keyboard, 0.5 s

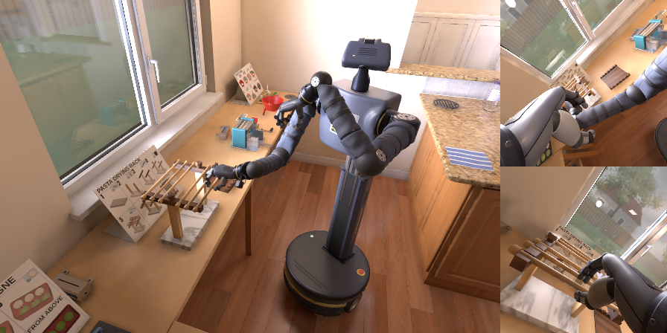R -161 796 1026, -48 87 13, -81 -50 30, 22, tips 14 28 125, 23 65 126, 6 64 125, -10 41 60, -22 40 53. L 156 526 1062, 0 100 0, 88 0 -47, 45, tips 15 -17 124, 24 -77 125, 6 -77 125, -10 -40 66, -21 -39 59. Base. Camera 1059, 0 56 83, 100 0 0

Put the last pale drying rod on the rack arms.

R> d26 r78 w8 thumb 1 1 -1 index 1 -1 -1 ring 0 -1 2 little 1 -1 6
